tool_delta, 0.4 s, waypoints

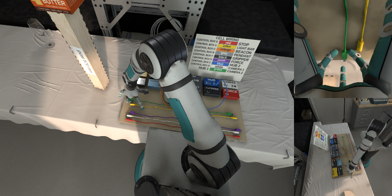R -105 839 446, -6 100 1, -91 -5 -41, 135, tips 0 -118 127, 112 -36 129, 13 18 147, -50 69 147, -21 -7 147. Base. Camera 869, 0 88 47, 100 0 0

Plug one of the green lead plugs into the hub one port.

R495514501500500502500t500500500i500500500m501499500r500500500l500500500 B500500500
